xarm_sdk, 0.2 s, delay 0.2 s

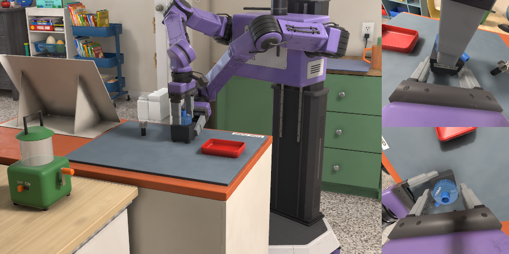R 558 -1 89, 0 0 -100, 96 29 0, 70. L 536 -9 39, 83 36 -43, 39 -92 0, 66. Base. Camera 1650 1157 568, -66 -68 -31, -71 70 -2
right.set_servo_cartesian([557.7, -0.5, 89.0, -179.8, 0.0, 106.8])
right.set_gripper_position(633)
left.set_servo_cartesian([535.7, -9.3, 39.2, -179.4, -64.8, 22.6])
left.set_gripper_position(596)
base.move(0.0, 0.0, 0.0)

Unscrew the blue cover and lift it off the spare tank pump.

right.set_servo_cartesian([558.2, -0.6, 88.6, -179.7, 0.0, 106.8])
right.set_gripper_position(399)
left.set_servo_cartesian([535.4, -9.5, 40.1, -179.3, -65.2, 22.5])
left.set_gripper_position(503)
